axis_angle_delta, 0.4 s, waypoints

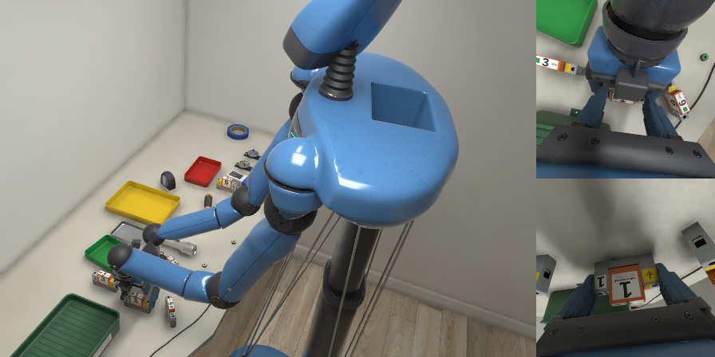R 508 46 838, 7 56 -83, -99 12 0, 89. L 507 48 908, -4 -33 -94, -99 12 0, 57. Base. Camera 84 1005 2158, 5 -80 -60, -98 -16 12

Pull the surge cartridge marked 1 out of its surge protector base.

right position: 0.0 0.0 0.0; gripper: 7.9
left position: 0.0 0.0 -1.6; rotation: 0.43 -0.40 0.81 0.1
